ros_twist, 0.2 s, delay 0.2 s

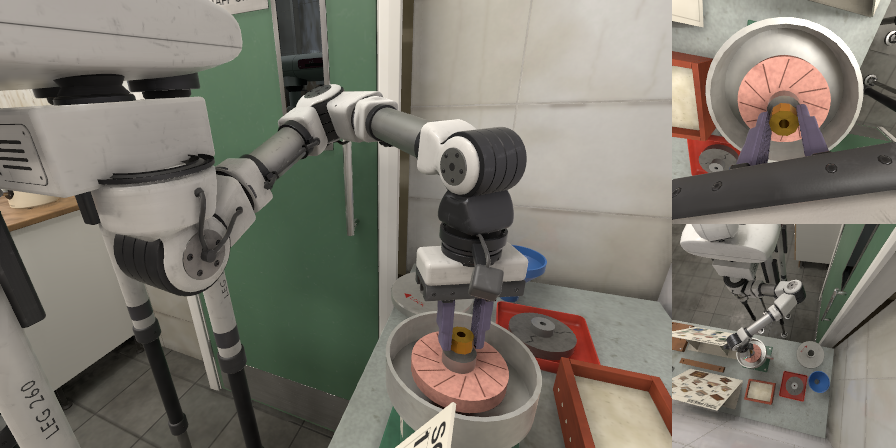R 582 108 210, 0 0 -100, -90 -44 0, 30. Base. Camera 595 -263 513, -40 83 -38, 91 42 -5

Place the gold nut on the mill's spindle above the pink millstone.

twist: {linear: {x: 0.002, y: 0.001, z: -0.017}, angular: {x: 0.00, y: 0.00, z: 0.00}}
gripper: {position: 0.000}
cmd_vel: {linear: {x: 0.000, y: 0.000}, angular: {z: 0.00}}
